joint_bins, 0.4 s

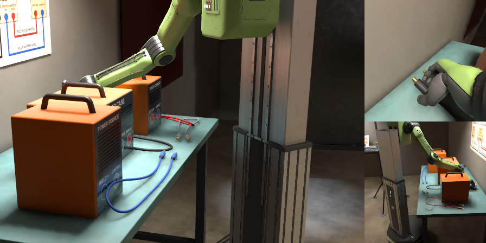R joints -5 42 64 -47 132, 391 -622 37, 56 -11 -82, -35 -93 -11, 42, tips 15 19 124, 24 75 125, 6 76 126, -10 40 66. Torso joints 903. Base. Camera 957 1254 588, -49 -83 -27, -86 50 1

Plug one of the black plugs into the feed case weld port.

127 128 130 127 128 80 128 133 128 128 123 128 130 116 126 128 128 128 128 128 128 128
